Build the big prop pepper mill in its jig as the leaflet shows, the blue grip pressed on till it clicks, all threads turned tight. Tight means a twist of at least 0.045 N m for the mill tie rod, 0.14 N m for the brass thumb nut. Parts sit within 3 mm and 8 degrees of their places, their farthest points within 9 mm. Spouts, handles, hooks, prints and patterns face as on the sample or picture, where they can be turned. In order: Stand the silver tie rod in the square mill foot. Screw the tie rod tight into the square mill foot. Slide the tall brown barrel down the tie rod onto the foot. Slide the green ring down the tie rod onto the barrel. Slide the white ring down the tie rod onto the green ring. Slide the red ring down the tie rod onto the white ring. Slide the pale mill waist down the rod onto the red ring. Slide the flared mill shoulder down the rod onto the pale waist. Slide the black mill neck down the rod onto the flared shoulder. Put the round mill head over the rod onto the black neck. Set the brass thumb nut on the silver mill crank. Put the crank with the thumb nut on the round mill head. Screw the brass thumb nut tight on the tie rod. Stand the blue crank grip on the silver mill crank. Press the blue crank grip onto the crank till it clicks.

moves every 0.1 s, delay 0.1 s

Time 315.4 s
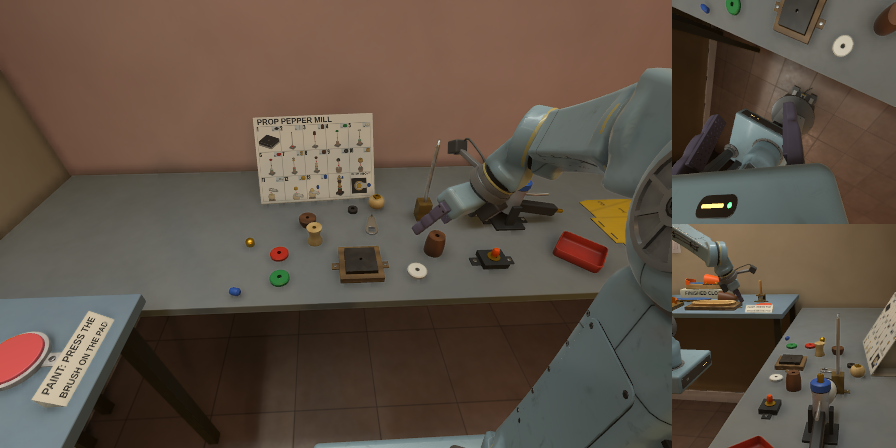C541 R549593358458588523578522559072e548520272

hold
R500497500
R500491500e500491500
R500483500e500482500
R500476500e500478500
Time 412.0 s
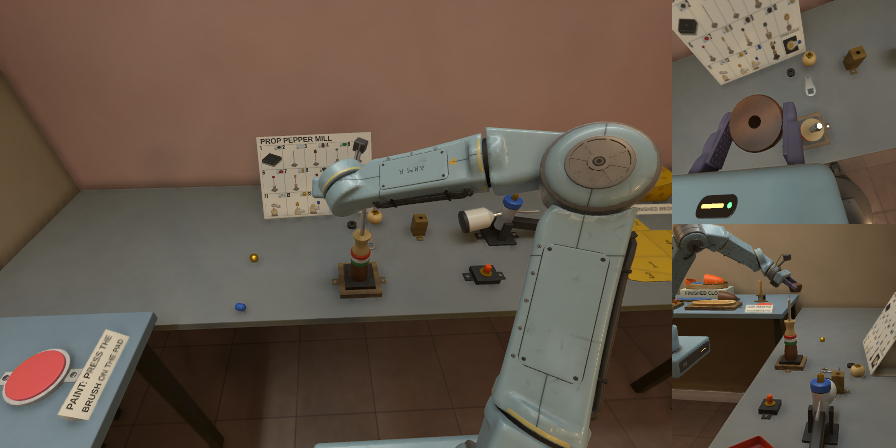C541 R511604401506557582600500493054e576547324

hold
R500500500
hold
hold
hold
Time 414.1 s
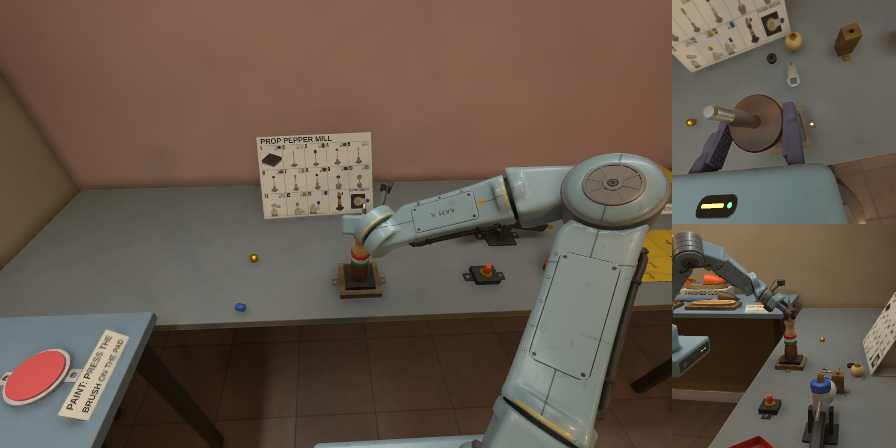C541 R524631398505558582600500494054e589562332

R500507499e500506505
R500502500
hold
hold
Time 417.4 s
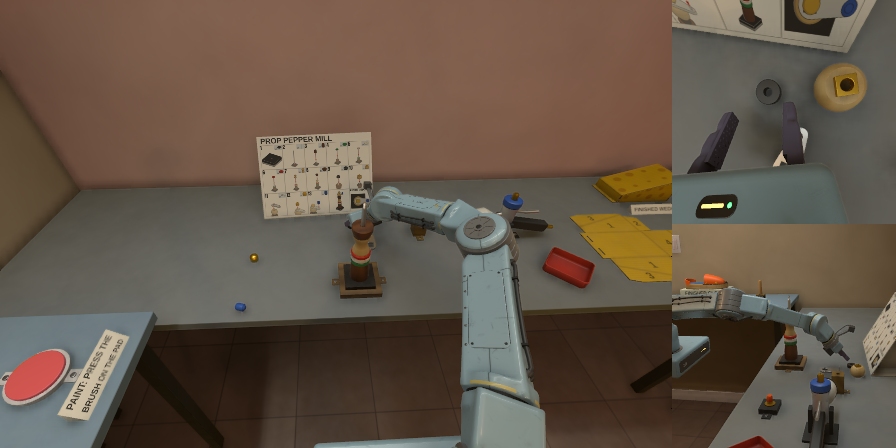C541 R523675455471577558589500545055e573608358

hold
hold
hold
R498506504
R495512509
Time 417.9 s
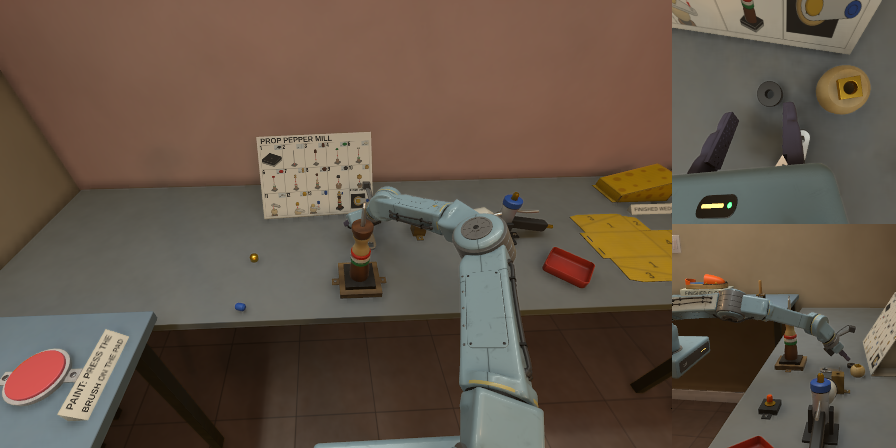C541 R523675456471576558589500545055e573609358

R493516512
R493515512
R492514510
R493512507500500500460
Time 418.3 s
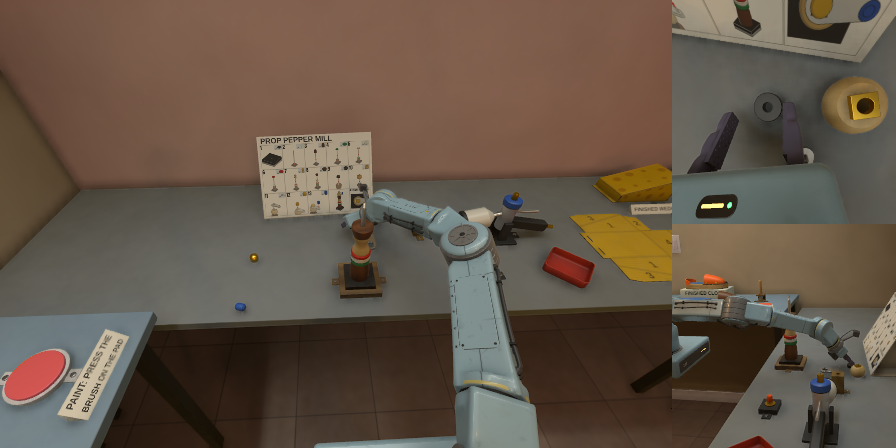C541 R520682460471577557589500545055e566618361

R495506503500500500460
R498501500500500500460
R499499500500500500460
hold
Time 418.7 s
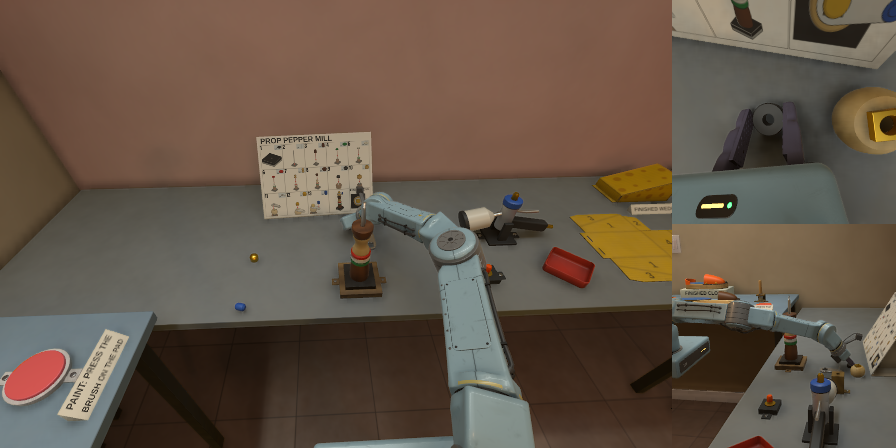C541 R518684461471577557589500545034e564620361

R500500500
hold
R501498500
R501487498
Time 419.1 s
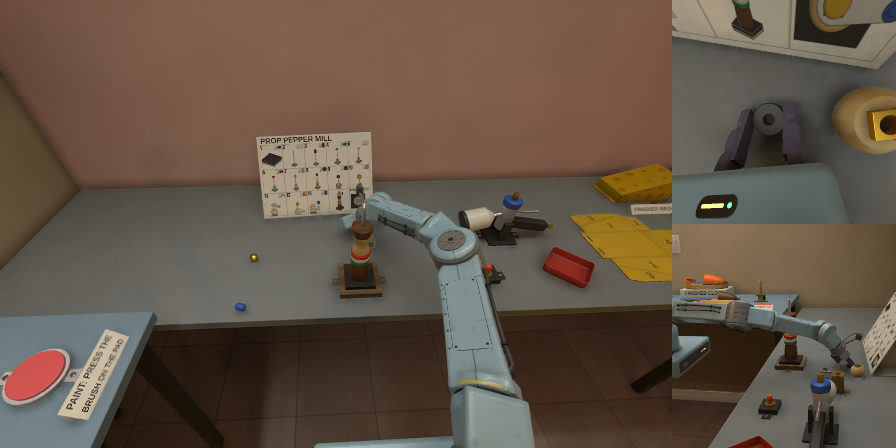C541 R518684461471577557589500545033e564620361

R503474496500501500500
R507462490500503500500
R511457484500505501500
R513454480500505501500
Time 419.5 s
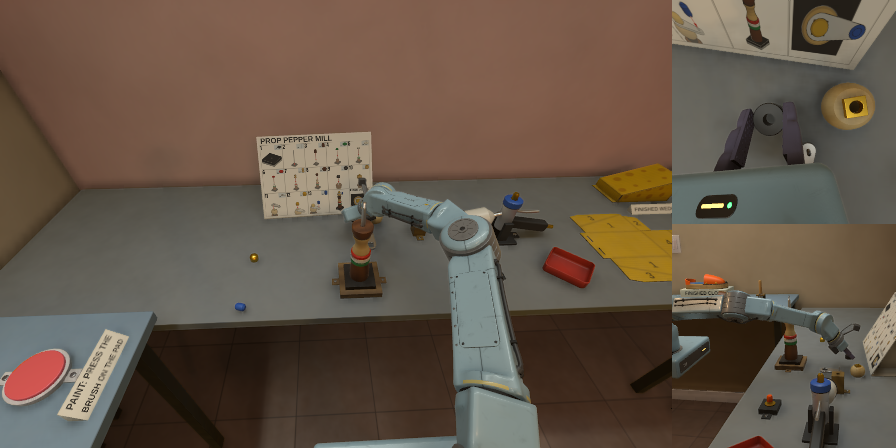C541 R521669457473576559591500541033e570605358

R514455478499506500500
R513456476499506500500
R511456474499506501500
R509458473499505501500e510455477
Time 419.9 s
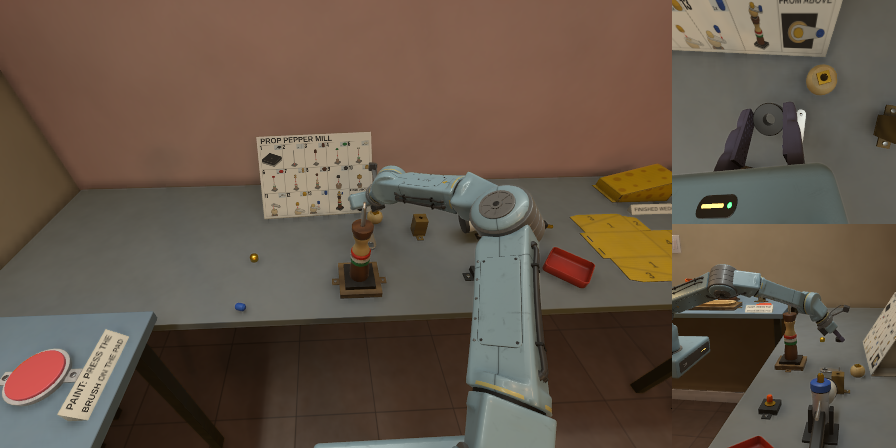C541 R526649447478576560594501533033e576582350

R507459471500506500500e507455475
R504459469500506500500e502454472
R501460468500506500500e497456471
R499461468499506500500e494457469
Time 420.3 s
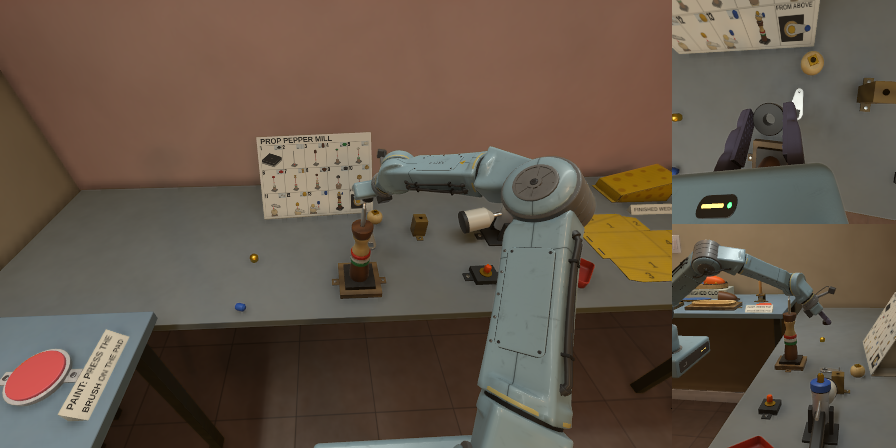C541 R528632434483576562597501525033e577563338

R497461466499506500500e492458468
R495462466500506499500e490461466
R494463465500506499500e488463465
R493464465500505499500
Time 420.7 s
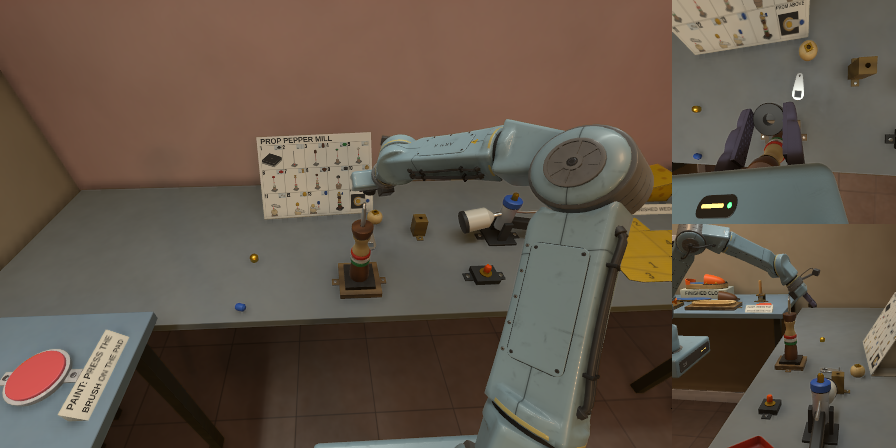C541 R526615419489577563599501517033e573546323

R494469467500505499500
R495479475500504500500
R497488484
R499496493
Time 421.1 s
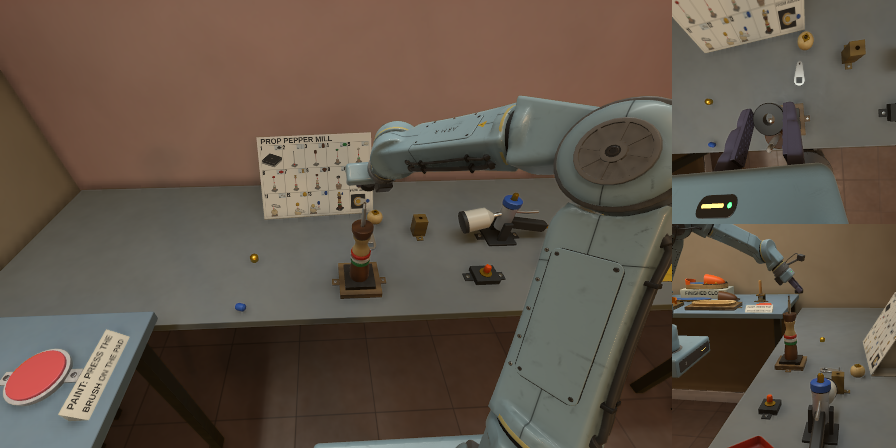C541 R524605408493576564599500511033e569536311

hold
R499500500
hold
hold
R497501489
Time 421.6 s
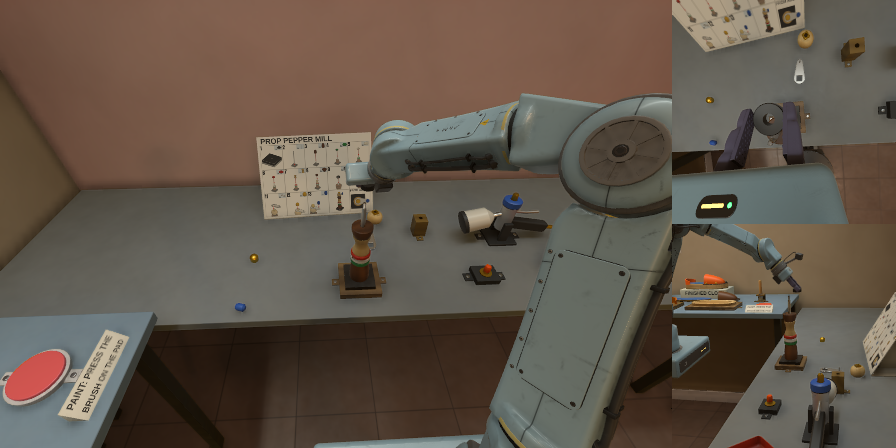C541 R524605408493577564599500511033e568535311

R495502479
R495503478
R497506484
R498509492
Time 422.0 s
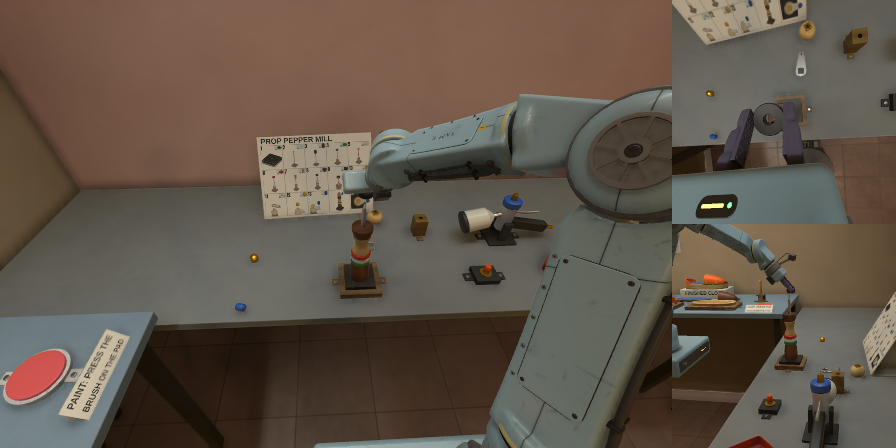C541 R522607399492576564599500512033e565531305

R499510497
R500512500
R500513500
R500515500
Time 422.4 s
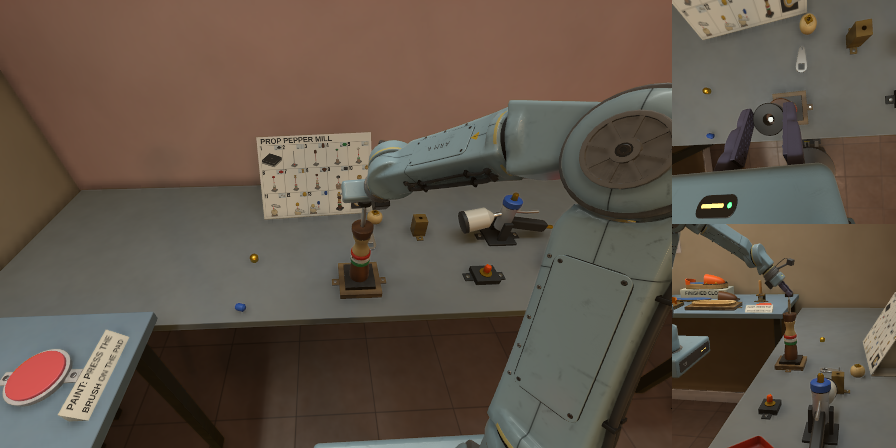C541 R521612399493577564599500511033e564532306

R500519500e500506510
R500526500e500508514
R501531500
R500526500
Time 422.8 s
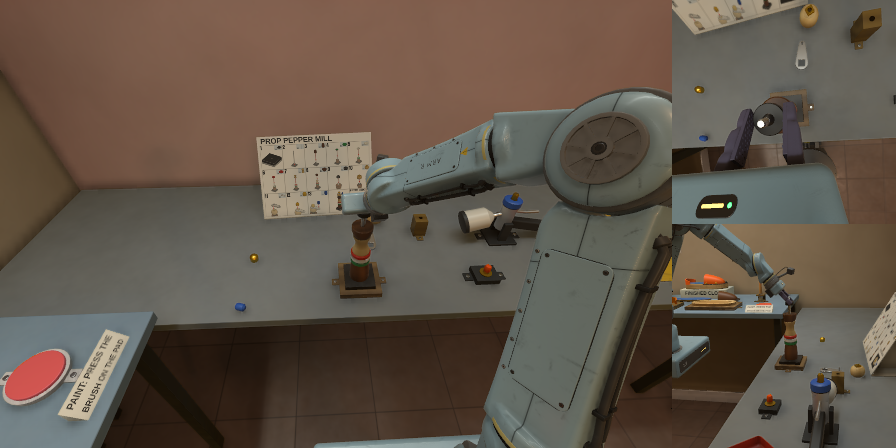C541 R521622399493577564599500512033e563535312

R500517500500500500514
R500508500
hold
hold
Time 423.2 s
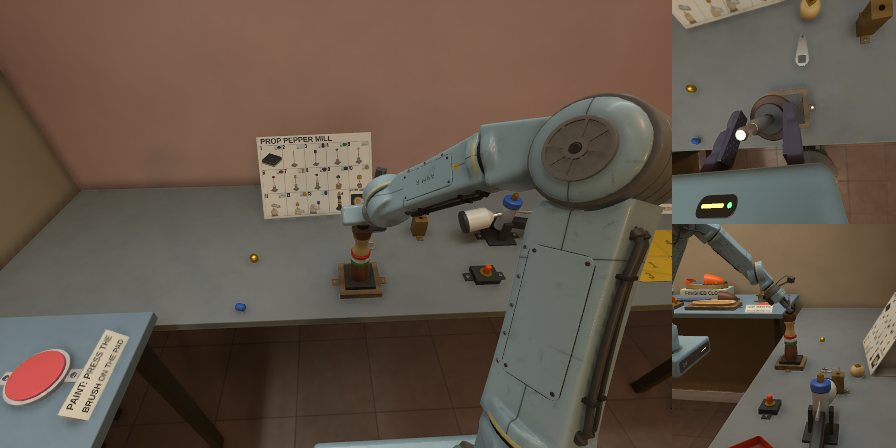C541 R521627399493577564599500511047e563536314

hold
hold
R502500500
R503500498
R504500488
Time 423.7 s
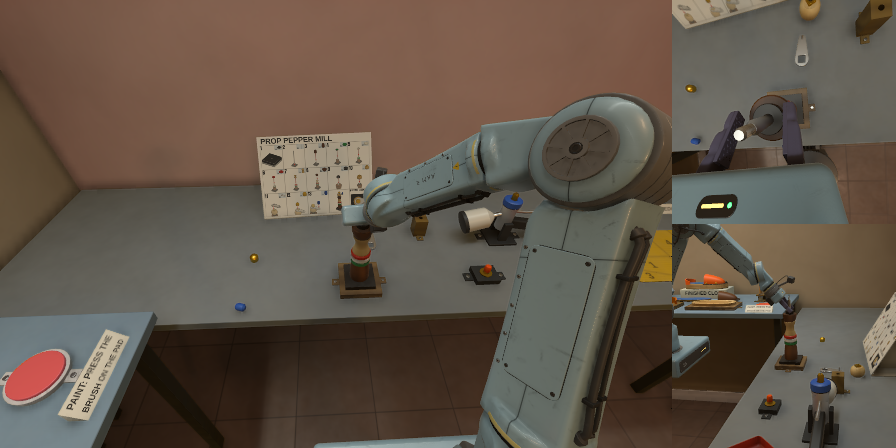C541 R522627398493577564599500511047e563536314

R504500476500500500524
R509501472
R516503476
R530507482e519497485
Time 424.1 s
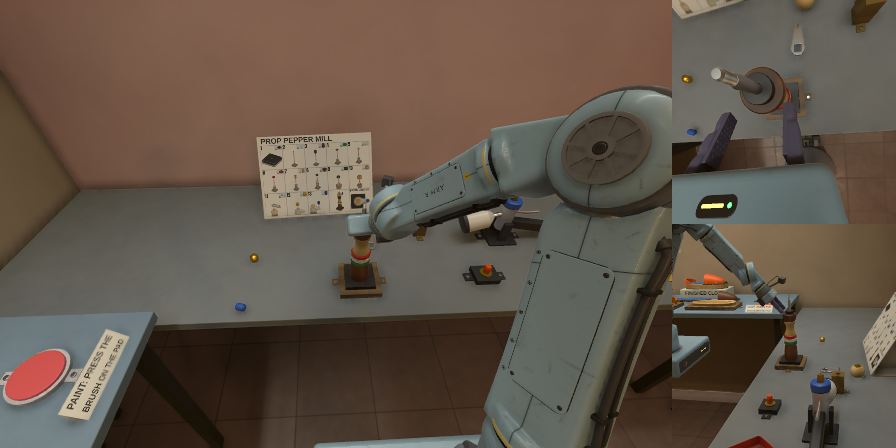C541 R526627388493576564599500512070e564532306

R541511486501499500500
R544516496
R538518508501499501500
R530521522502499501500
